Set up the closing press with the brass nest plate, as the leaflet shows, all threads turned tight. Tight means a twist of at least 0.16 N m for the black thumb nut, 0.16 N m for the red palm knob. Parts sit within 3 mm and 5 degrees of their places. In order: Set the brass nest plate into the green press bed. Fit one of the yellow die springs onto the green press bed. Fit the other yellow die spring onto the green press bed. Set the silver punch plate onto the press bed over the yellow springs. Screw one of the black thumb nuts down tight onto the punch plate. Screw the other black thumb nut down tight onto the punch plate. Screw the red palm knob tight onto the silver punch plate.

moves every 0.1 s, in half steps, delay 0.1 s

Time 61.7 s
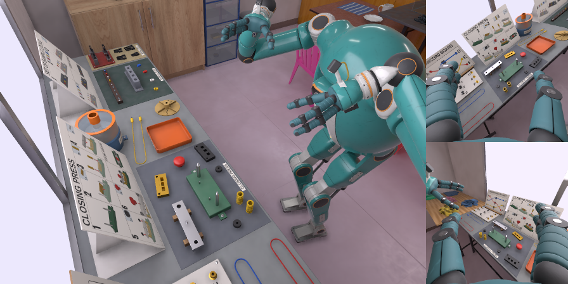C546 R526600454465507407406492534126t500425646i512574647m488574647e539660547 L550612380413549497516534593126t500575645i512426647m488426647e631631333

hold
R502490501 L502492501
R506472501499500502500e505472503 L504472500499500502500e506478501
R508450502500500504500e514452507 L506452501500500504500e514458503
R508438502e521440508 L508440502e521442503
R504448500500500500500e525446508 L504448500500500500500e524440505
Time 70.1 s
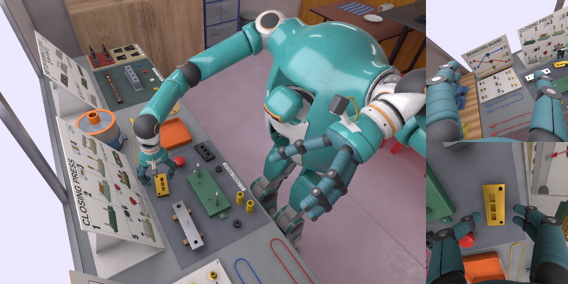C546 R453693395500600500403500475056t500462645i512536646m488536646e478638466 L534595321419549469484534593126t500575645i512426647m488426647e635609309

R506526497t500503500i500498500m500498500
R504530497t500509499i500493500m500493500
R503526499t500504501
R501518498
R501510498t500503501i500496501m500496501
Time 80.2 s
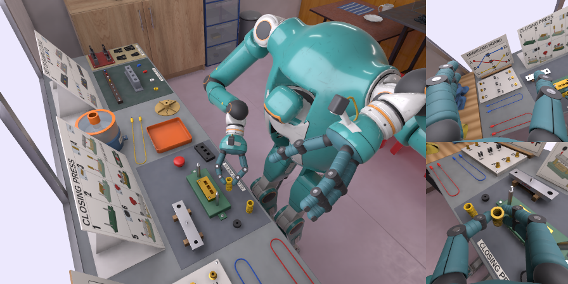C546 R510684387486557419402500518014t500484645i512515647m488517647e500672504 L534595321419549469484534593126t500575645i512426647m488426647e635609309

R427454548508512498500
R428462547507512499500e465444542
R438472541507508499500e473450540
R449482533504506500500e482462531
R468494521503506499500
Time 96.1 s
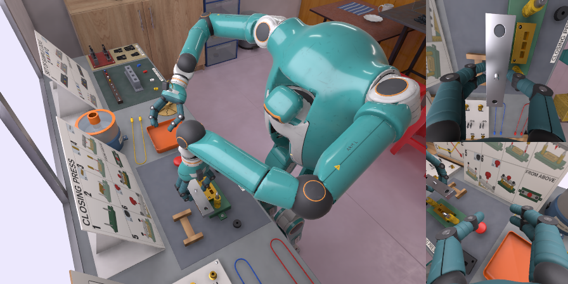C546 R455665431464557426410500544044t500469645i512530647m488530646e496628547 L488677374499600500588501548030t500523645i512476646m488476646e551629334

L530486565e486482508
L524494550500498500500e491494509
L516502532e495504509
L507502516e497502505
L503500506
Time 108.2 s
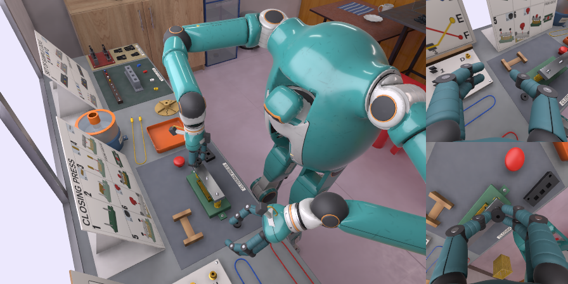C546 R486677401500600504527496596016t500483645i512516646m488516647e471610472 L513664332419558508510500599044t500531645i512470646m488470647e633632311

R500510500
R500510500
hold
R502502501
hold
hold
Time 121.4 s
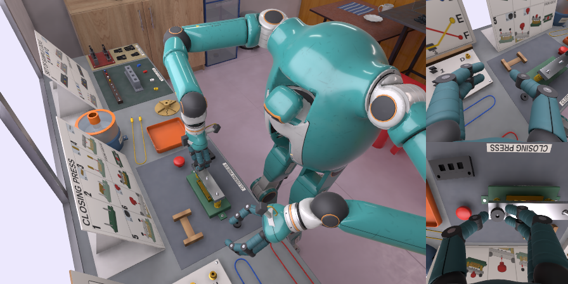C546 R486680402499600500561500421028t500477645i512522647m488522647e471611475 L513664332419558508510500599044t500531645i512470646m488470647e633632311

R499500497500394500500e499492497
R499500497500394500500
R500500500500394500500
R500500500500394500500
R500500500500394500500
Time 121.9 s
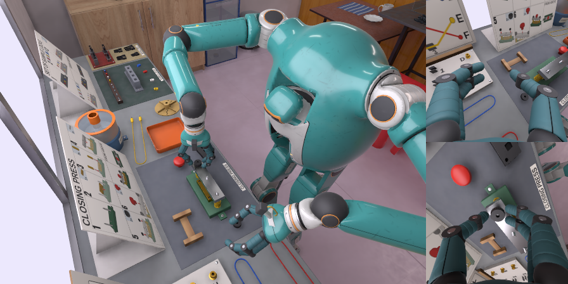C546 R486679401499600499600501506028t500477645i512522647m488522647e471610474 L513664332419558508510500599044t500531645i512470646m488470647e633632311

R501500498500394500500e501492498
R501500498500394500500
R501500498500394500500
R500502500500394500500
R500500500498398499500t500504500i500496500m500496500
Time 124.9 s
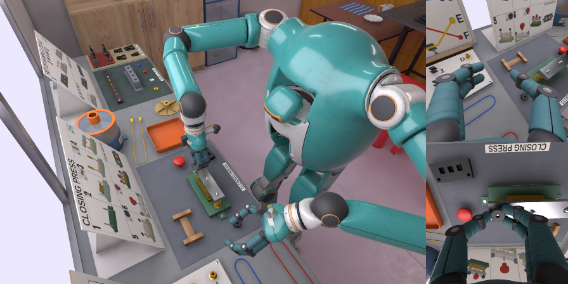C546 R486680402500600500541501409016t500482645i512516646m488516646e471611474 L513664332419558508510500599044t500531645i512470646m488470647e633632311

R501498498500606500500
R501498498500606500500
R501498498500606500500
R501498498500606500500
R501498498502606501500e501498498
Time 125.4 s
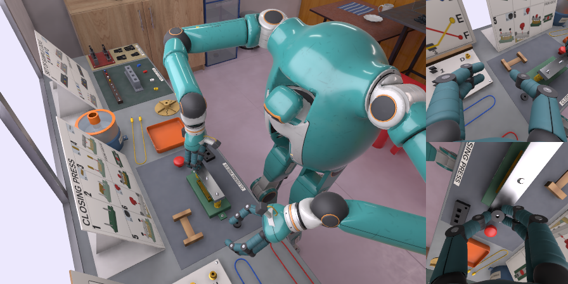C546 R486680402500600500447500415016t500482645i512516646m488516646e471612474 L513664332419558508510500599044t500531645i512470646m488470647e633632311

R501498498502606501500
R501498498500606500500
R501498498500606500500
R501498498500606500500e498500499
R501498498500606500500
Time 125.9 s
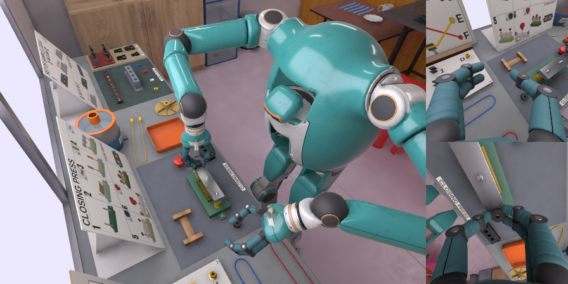C546 R487680401500600500400500497016t500482645i512516646m488516646e471614474 L513664332419558508510500599044t500531645i512470646m488470647e633632311

R501498498500606500500
R501498498500602500500t500510496i500493498m500492497
R501498498500584500500t500503499i500497499m500497499e501500498
R500498500500560500500t500499500i500501500m500501500
R500498500500514500500t500497500i500502500m500502500
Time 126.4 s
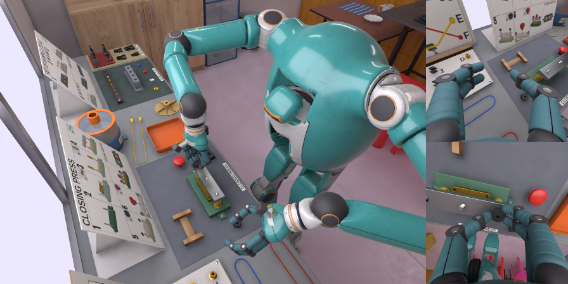C546 R486680401500600500436500577017t500483645i512517647m488517647e471614474 L513664332419558508510500599044t500531645i512470646m488470647e633632311

R500500500500468500500t500497500i500503500m500503500
R500500500500430500500t500496500i500503500m500503500
R502500501500406500500t500498500
R501500503500396500500e501490498
R501500503500394500500t500499500i500501500m500502500
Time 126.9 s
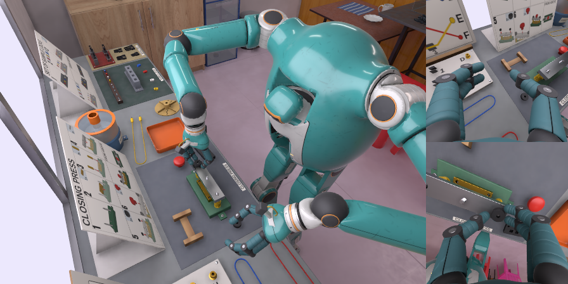C546 R487679401500600500414500551025t500478645i512520647m488521647e471614474 L513664332419558508510500599044t500531645i512470646m488470647e633632311

R499500502500394500500i500501500
R499502502500394500500
R499500502500394500500
R500498500498394499500i500501500e498492499
R500500500498394499500
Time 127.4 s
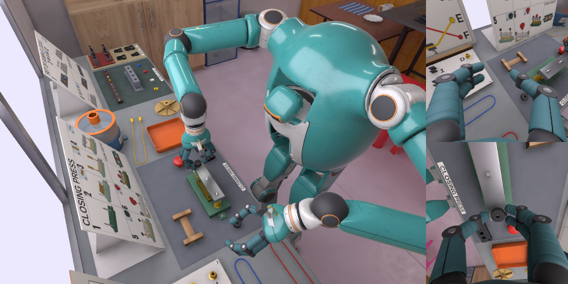C546 R486680401500600500410500457028t500477645i512522647m488522647e471613474 L513664332419558508510500599044t500531645i512470646m488470647e633632311

R499500502500394500500
R497500501500394500500
R498500499500394500500
R500500500500394500500e500492500
R500500500500394500500
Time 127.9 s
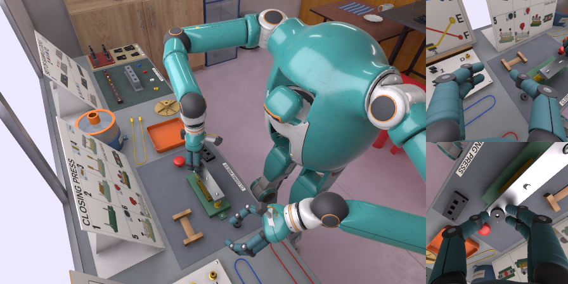C546 R486680402500600500485500401028t500477645i512522647m488522647e471612474 L513664332419558508510500599044t500531645i512470646m488470647e633632311

R498498499498394499500
R498500499498394499500
R497500501500394500500e500494500
R500500500500394500500
R499500497500394500500
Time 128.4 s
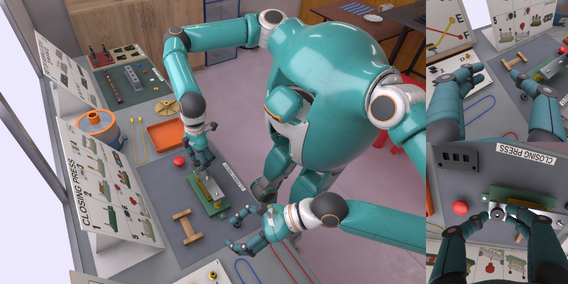C546 R486680402500600500574500433028t500477645i512522647m488522647e471611474 L513664332419558508510500599044t500531645i512470646m488470647e633632311

R500500500500394500500
R500500500500394500500e500494500
R498500499498394499500
R499500497498394499500
R501500498500394500500
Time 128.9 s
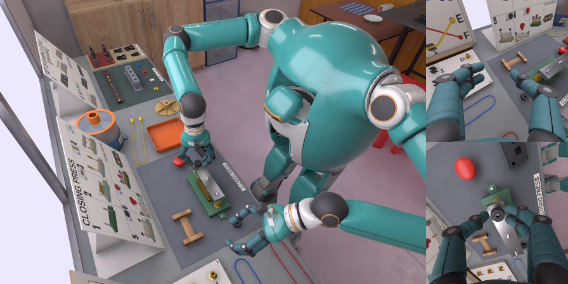C546 R486679401499600500597501524028t500477645i512522647m488522647e471610474 L513664332419557508510500599044t500531645i512470646m488470647e633632311

R501500498500394500500e499494497
R500500500498394499500
R500500500498394499500
R502498501500398500500t500504500i500495500m500495500
R503500499500416500500t500505500i500494500m500494500
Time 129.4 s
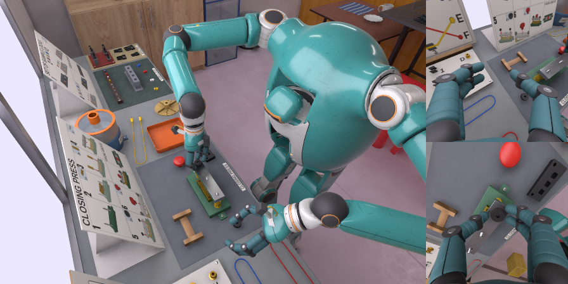C546 R486680401500600500534500594028t500477645i512522647m488522647e471610474 L513664332419558508510500599044t500531645i512470646m488470647e633632311

R501500498500440500500t500505500m500494500e500494500
R500500500500468500500t500505500i500494500m500494500
Rt500501500i500498500m500499500
R500500500500498500500t500505498i500495498m500495498
Rt500511495i500491496m500492496
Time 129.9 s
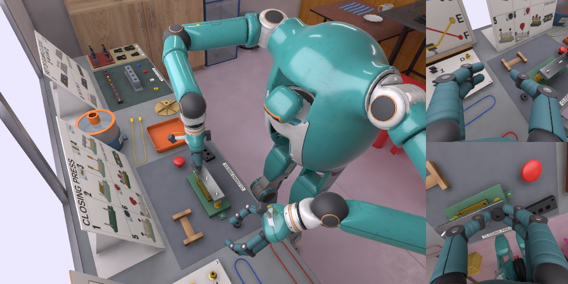C546 R486679401500600500487500599019t500481646i512517648m488517648e471609473 L513664332419558508510500599044t500531645i512470646m488470647e633632311

Rt500515494i500488495m500489495
R500500500500504500500t500516493i500487495m500488495
R500500500500524500500t500521490i500483493m500484493
R498500499500548500500t500522490m500483493
R498498499500574500500i500482493
R498498499500594500500t500522490m500482493
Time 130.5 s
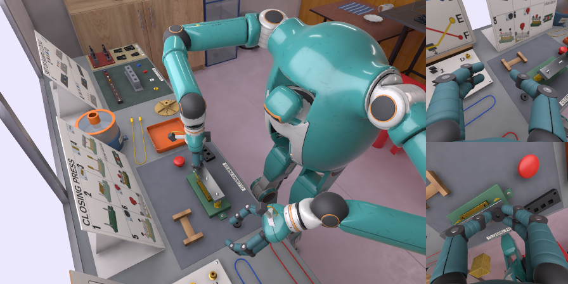C546 R486680401500600500505500600015t500483645i512516646m488516646e471610473 L513664332419558508510500599044t500531645i512470646m488470647e633632311

R499500502499604502500e500496500
R499500502501606503500
R500498500502606501500
R500498500500606500500
R500500500500604500500
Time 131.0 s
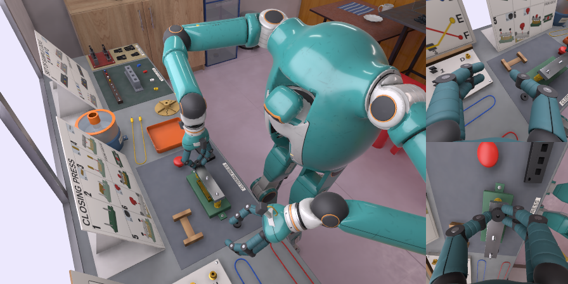C546 R486680401499600500583501556015t500483645i512516646m488516646e471610473 L513664332419558508510500599044t500531645i512470646m488470647e633632311

R500500500500604500500e500498500
R500498500500606500500
R502498501502606501500
R502500501502606501500
R500500500500606500500
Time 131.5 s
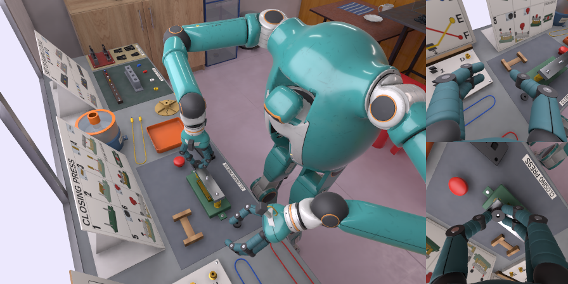C546 R486680401499600501593501463015t500483645i512516646m488516646e471611474 L513664332419558508510500599044t500531645i512470646m488470647e633632311

R500498500500606500500e500498500
R501498498502604501500
R501500498502604501500
R503500499500606500500
R501498498499606502500e500500500
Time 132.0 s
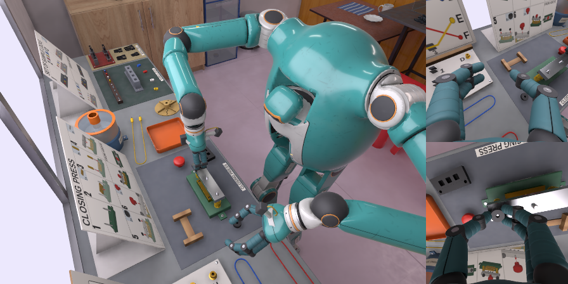C546 R486680402500600501522501402015t500483645i512515646m488515646e471611474 L513664332419558508510500599044t500531645i512470646m488470647e633632311

R501500498502606501500
R501498498502606501500
R501498498500606500500
R501500498500606500500e499500502
R501500498500606500500
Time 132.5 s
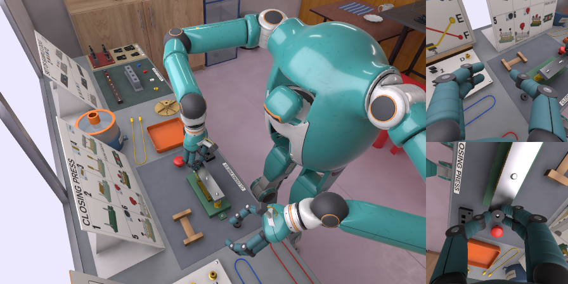C546 R486680402500600501431501427015t500483645i512515646m488515646e471613474 L513664332419558508510500599044t500531645i512470646m488470647e633632311

R501500498502604501500
R501498498502604501500
R501498498500606500500
R501500498500606500500e502500501
R500500500500606500500
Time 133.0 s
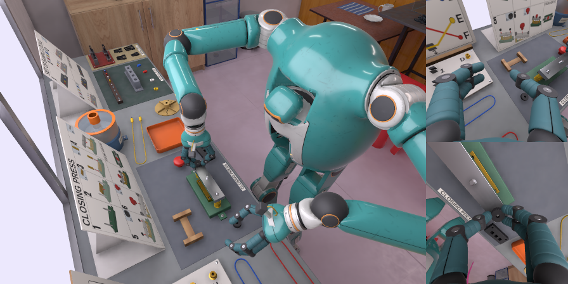C546 R487680401500600500401500516015t500483645i512515646m488515646e471614474 L513664332419558508510500599044t500531645i512470646m488470647e633632311

R498498499502602501500t500517492i500487495m500487495
R498500499502586501500t500506498i500495499m500496499
R500500500500560500500t500499500i500501500m500501500
R500498500500514500500t500498500i500502500m500502500
R500500500500468500500t500497500i500503500m500503500
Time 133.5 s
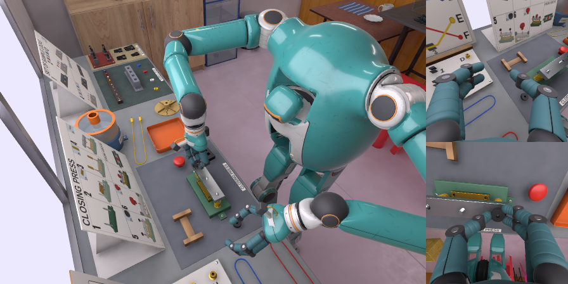C546 R486680401500600500444500583018t500482645i512516647m488517647e471615474 L513664332419558508510500599044t500531645i512470646m488470647e633632311

R500500500500432500500t500496500i500504500m500504500e499490497
R502500501498410499500
R502500501498400499500t500499500
R502500501500398500500t500499500i500502500m500502500
R499500502500400500500
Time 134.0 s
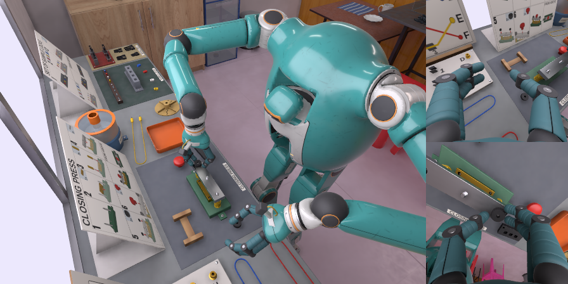C546 R487680401500600500407500536026t500477646i512521647m488521647e471614474 L513664332419558508510500599044t500531645i512470646m488470647e633632311

R499500502500400500500e498492499
R499500502500400500500
R500498500498398499500
R499500502498398499500
R499500502500400500500e501492498
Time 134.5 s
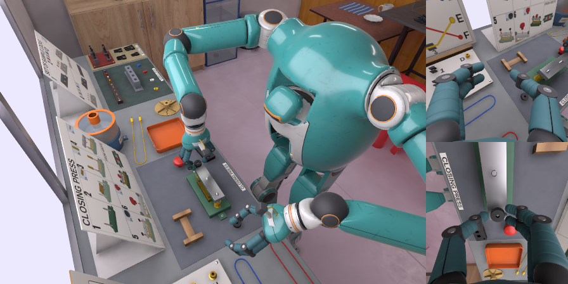C546 R486680401500600500416500446028t500477646i512522647m488522647e471613474 L513664332419558508510500599044t500531645i512470646m488470647e633632311

R500500500500400500500
R498500499500398500500
R498502499501398498500
R498500499500400500500
R500498500498400499500e500492500
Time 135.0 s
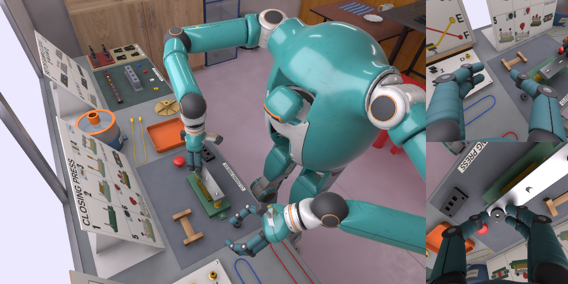C546 R486680402500600501494501400028t500477646i512522647m488522647e471612474 L513664332419558508510500599044t500531645i512470646m488470647e633632311

R500500500498398499500
R498500499500398500500
R498502499500402500500t500504500i500495500m500495500
R498500499500420500500t500505500i500494500m500494500
R500500500500442500500t500505500i500494500
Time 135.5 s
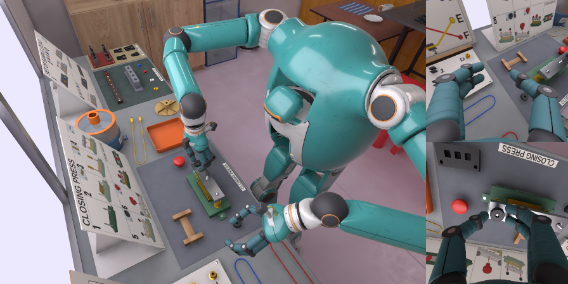C546 R486680401499600501576501435027t500477646i512521647m488522647e471611474 L513664332419558508510500599044t500531645i512470646m488470647e633632311

R500498500500468500500t500505500i500494500m500494500
Rt500500499i500498500m500494500
Rt500505498i500495498m500497498
Rt500514494i500489495m500491495
R499500502500504500500t500522490i500483492m500485493
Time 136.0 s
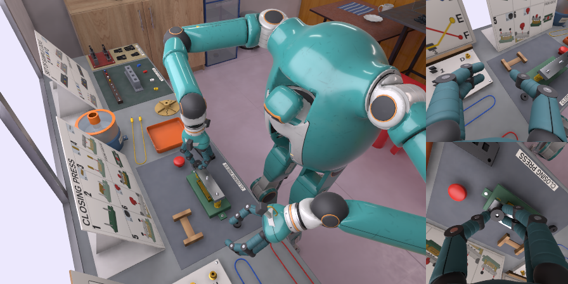C546 R486680401499600501591501458018t500481645i512516647m488516647e471611474 L513664332419558508510500599044t500531645i512470646m488470647e633632311

R499500502500524500500t500524489i500481492m500483493e500494500
R499498502500548500500
R499498502500572500500t500522490
R499500502499592502500
R502500501501600503500
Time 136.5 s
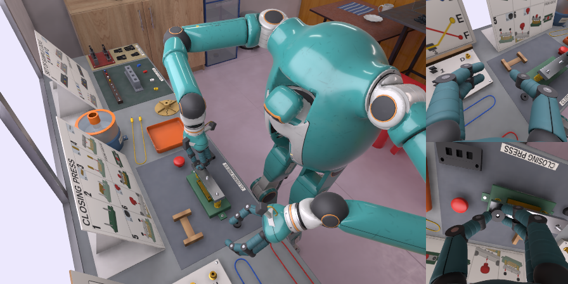C546 R486680402500600500566501425015t500483645i512515647m488515646e471611474 L513664332419558508510500599044t500531645i512470646m488470647e633632311

R502498501502602501500e501498498
R500498500500602500500
R500500500500602500500
R500500500500602500500
R500498500502602501500e499498497
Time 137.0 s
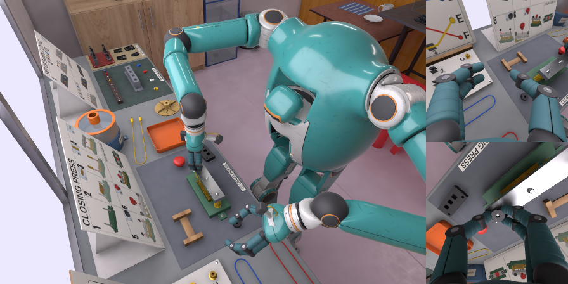C546 R486680402499600501479500402015t500483645i512515647m488515646e471612474 L513664332419558508510500599044t500531645i512470646m488470647e633632311

R501498498502602501500
R501500498501602503500
R501498498499602502500
R500498500500600500500
R501500498500588500500e501498498
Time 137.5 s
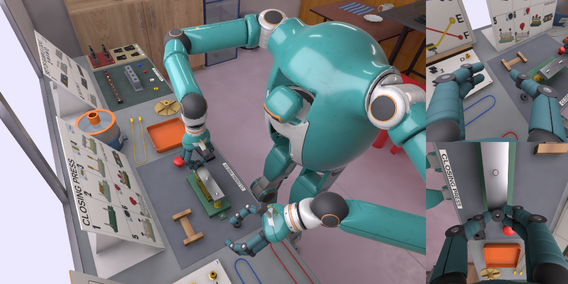C546 R486680402499600501409500460015t500483645i512515646m488515646e471613474 L513664332419558508510500599044t500531645i512470646m488470647e633632311

R499500497502574501500
R499498497500568500500
R498500499500564500500
R499500502500540500500i500484493m500482492
R501500503502516501500
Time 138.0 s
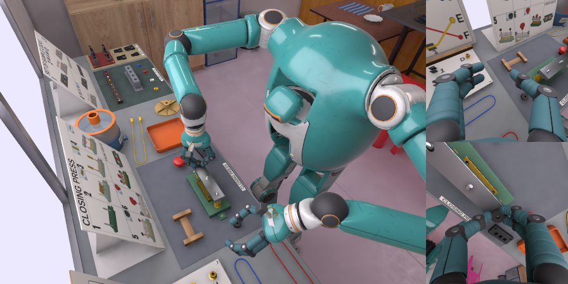C546 R486680401500600501402500522014t500483645i512512646m488516647e471614474 L513664331419558508510500599044t500531645i512470646m488470647e633632311

Ri500487494m500480491
hold
R500500504500502500500
R500498504500516500500
R502498505500528500500
R502498505500522500500
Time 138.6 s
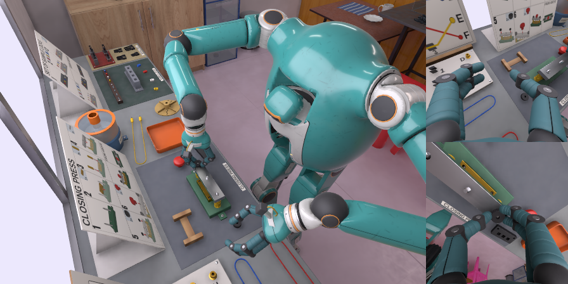C546 R486680401499600501404499529014t500483645i512512646m488517647e471614474 L513664332419558508510500599044t500531645i512470646m488470647e633632311

Ri500489495m500479491
hold
hold
R502498505503494499500t500511496i500495498m500489496 L502502505505494496500t500498500i500501500m500502500
R501496503503486499500t500501500i500499500m500499500 L503508511513488489500t500490498i500507499m500508499
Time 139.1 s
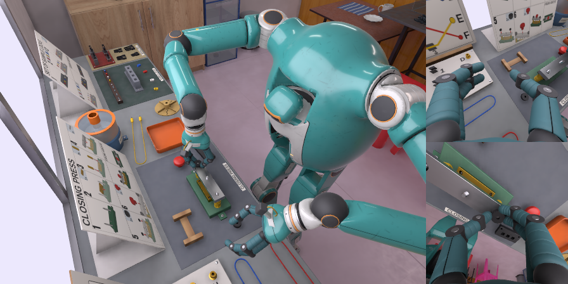C546 R486680400499600500407499538014t500483645i512511646m488517647e471614474 L513664331419558508510500600044t500531645i512470646m488470647e633632311

R499496502500482500500t500498500i500501500m500501500 L503514520522478480500t500498500i500502500m500502500
R500494500500482500500t500497500i500503500m500503500 L504520525532466472500t500489497i500509498m500509498
R500488500t500497499i500504499m500504499 L505526532539456467500t500502501i500499501m500499501
R498482503497496501500t500502499i500499499m500499499 L505530535544450463500i500499501
R489476515489500503500t500493500i500510500m500507500 L505532535543444460500m500497501
